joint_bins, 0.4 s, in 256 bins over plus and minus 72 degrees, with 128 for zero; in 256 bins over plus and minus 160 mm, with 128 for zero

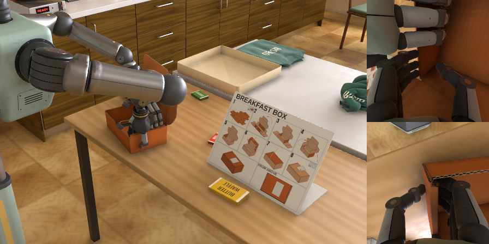R joints 71 32 -99 100 -65 -18 77, 468 -89 36, 4 15 -99, 23 96 16, 3, tips 0 -11 142, 23 10 145, 0 10 145, -23 10 145. L joints 80 17 -111 75 -33 21 49, 551 -81 86, -10 -62 -78, 23 75 -63, 32, tips 0 26 145, 23 -26 147, 0 -24 146, -23 -23 146. Torso joints 794. Base. Camera -434 -1274 1011, 60 62 -51, 72 -70 0

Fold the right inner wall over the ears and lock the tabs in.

129 121 127 122 121 129 132 0 128 128 128 128 128 128 128 128 128 128 128 128 124 126 127 122 130 130 124 49 128 128 128 128 129 128 128 128 129 128 127 129 127 128 128 128
